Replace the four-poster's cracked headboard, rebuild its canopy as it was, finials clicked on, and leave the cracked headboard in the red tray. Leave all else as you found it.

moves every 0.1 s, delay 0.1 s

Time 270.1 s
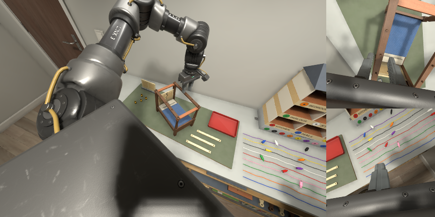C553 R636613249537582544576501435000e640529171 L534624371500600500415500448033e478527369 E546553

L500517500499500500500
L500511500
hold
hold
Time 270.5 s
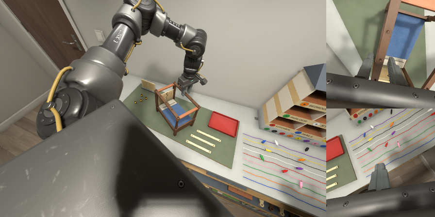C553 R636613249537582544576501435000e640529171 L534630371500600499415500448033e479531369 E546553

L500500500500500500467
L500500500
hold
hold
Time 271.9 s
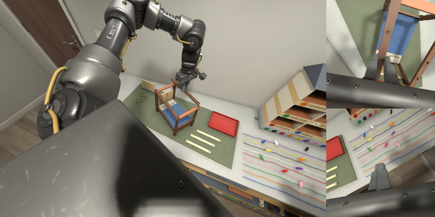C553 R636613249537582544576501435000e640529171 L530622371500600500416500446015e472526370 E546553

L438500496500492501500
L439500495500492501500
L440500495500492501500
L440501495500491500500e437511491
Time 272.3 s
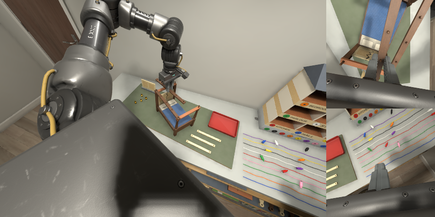C553 R636613249537582544576501435000e641529171 L509620369500600500422500438015e450528370 E546553

L440505496500491500500e438516488
L441511498499492501500e441522486
L445522501499492501500e448528485
L451533504500492500500
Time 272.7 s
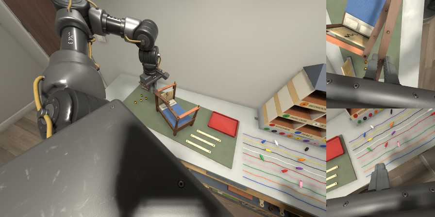C553 R636613249537582544576501435000e640529171 L483622368500600500430500428015e425534366 E546553

L461543507500491500500
Re500499500 L469550510500492501500e478534491
Re500499500 L476554512501492501500e487531495
L478556513501491500500e493526496
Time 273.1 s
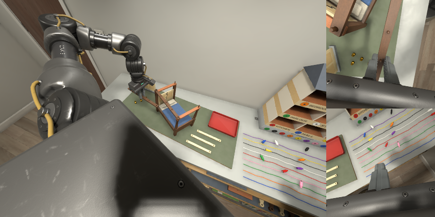C553 R636613249537582544576501435000e640529171 L467637370500600499439499421015e411546361 E546553

Re500499500 L479556513501491500500e496521498
L480555512500492499500e502519500
L481556511500493499500e506519502
L484555511501494499500e511518505
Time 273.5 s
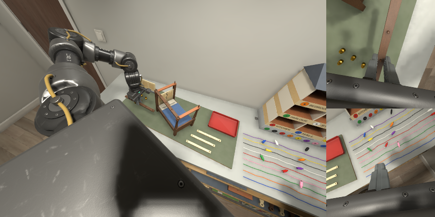C553 R636613249537582544576501435000e640529171 L458658374499600499448499415015e410555360 E546553

L489548508e512519505
L494539505
L498526502
L500515500
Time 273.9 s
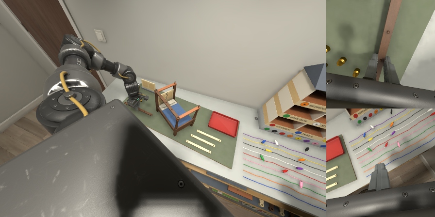C553 R636613249537582544576501435000e640529171 L452678378500600500453499412015e414562362 E546553

L500506500
L501502500
hold
hold
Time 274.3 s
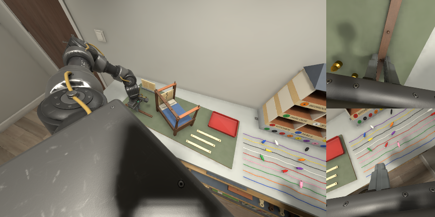C553 R636613249537582544576501435000e640529171 L452682378500600500453500412015e416564363 E546553

L500500500500500500517
hold
hold
hold
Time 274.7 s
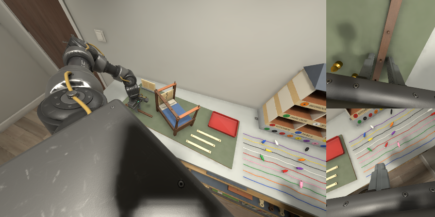C553 R636613249537582544576501435000e640529171 L452682378500600500453500412032e416564363 E546553

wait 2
L500496500
L500492500
L501486500
L502481499
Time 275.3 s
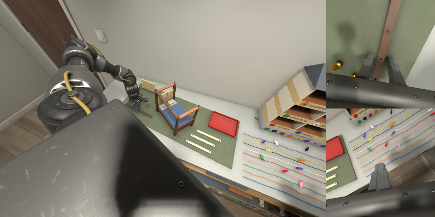C553 R636613249537582544576501435000e640529171 L452680378500600500453500412032e415563363 E546553

L506472496500503500500
L513462493500507500500
L521454490500509500500
L527449487500511501500
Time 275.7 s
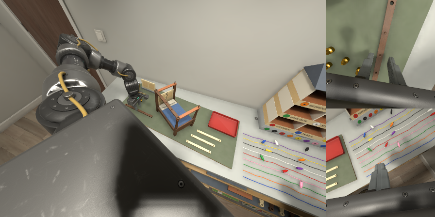C553 R636613249537582544576501435000e640529171 L455670377500600500449500414032e411560361 E546553

L530447485500511501500
L532446484499512501500
L532447485499512500500
Re500500499 L532447485499512500500e520481510
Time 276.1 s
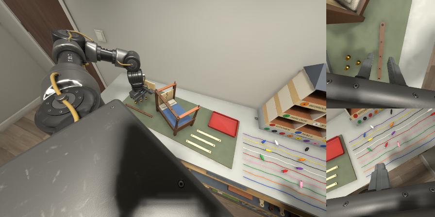C553 R636613249537582544576501435000e640529171 L466650372500600500437500422032e412555362 E546553

L534449483500511500500e526473512
Re501503500 L538452481500511501500e535464514
L543460479500512501500e544460515
L548467477499512501500e553458513
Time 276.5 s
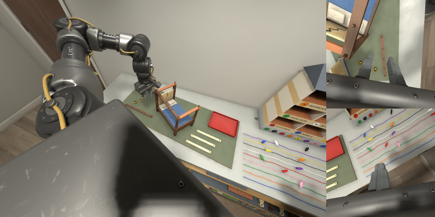C553 R636613249537582544576501435000e641529171 L479631365500600500426501433032e421546366 E546553

L549477475499511500500e558462509
L547486476499510500500e556471507
L536495482499507500500
L524500488500504500500
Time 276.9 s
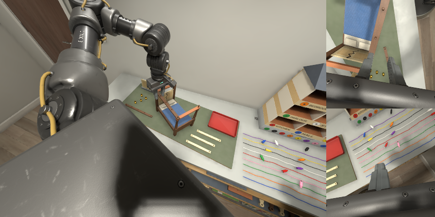C553 R636613249537582544576501435000e640530171 L497621357500600500417500444032e442531370 E546553

L512504494
L505506497500501499500
L501505500
L500503500
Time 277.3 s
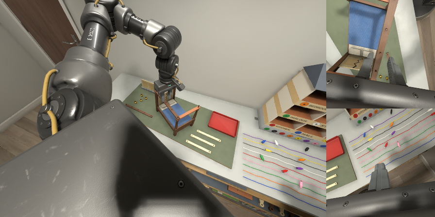C553 R636613249537582544576501435000e640530171 L504622353500600500415500448032e451530371 E546553

hold
hold
hold
L500508500
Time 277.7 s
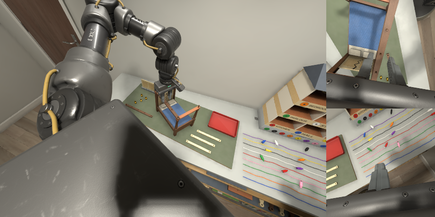C553 R636613249537582544576501435000e640530171 L504622353500600500415500448032e451531371 E546553

L500516500
L500520500
L500517500
L500510500500500500500
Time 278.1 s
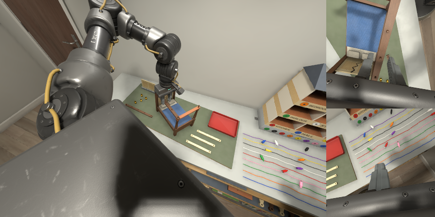C553 R636613249537582544576501435000e640530171 L504628353500600500415500448032e452534372 E546553

L500504499
hold
L500500499500500500468
L500500500
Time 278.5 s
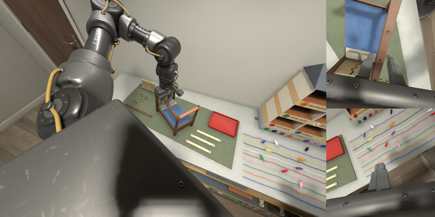C553 R636613249537582544576501435000e640530171 L504630353500600500415500448032e452536372 E546553

hold
hold
hold
hold
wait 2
